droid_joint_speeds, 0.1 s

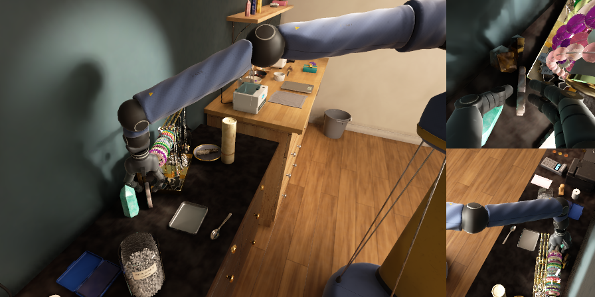R joints 84 24 -122 35 -68 12 -71, 997 -519 866, -1 -21 -98, -100 4 0, 30, tips 0 -27 176, 15 25 178, -15 25 178. Torso joints 840. Camera 1010 261 1540, -32 -77 -56, -93 37 3

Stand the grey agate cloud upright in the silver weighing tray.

[-0.02, -0.04, -0.01, -0.08, 0.01, 0.03, -0.03, 0.80, 0.000, 0.000, 0.000, 0.000, 0.000, 0.000, 0.000, 0.000, 0.000, -0.001]
